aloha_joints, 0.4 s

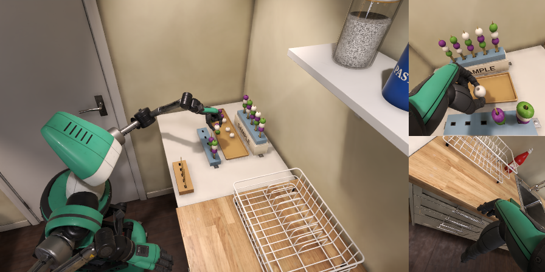R joints 79 118 -25 130 110 -74 26, 401 -356 93, 0 0 -100, 100 0 0, 96, tips 15 -12 123, 21 106 124, 4 106 125, -13 107 122, -28 104 102. L joints 110 49 -54 86 57 -87 60, 695 285 131, 26 -24 -93, -88 -47 -13, 12, tips 15 -28 124, 16 -67 125, 6 -44 67, -10 -42 59, -21 -41 54. Torso joints 101. Base. Camera 541 -723 988, 7 74 -67, 100 -9 0
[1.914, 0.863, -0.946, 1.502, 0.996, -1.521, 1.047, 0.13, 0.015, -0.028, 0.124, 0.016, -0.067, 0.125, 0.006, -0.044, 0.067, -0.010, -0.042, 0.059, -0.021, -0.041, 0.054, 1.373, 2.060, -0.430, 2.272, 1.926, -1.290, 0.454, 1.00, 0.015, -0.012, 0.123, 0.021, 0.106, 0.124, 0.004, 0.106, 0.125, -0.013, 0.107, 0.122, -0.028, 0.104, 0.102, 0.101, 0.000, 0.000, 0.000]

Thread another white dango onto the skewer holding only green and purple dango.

[1.961, 0.903, -0.930, 1.582, 1.076, -1.585, 1.051, 0.00, 0.015, -0.034, 0.123, 0.016, -0.061, 0.124, 0.006, -0.045, 0.064, -0.011, -0.043, 0.058, -0.021, -0.041, 0.053, 1.372, 2.060, -0.429, 2.273, 1.925, -1.291, 0.455, 1.00, 0.015, -0.012, 0.123, 0.021, 0.106, 0.124, 0.004, 0.106, 0.125, -0.013, 0.107, 0.122, -0.028, 0.104, 0.102, 0.101, 0.000, 0.000, 0.000]
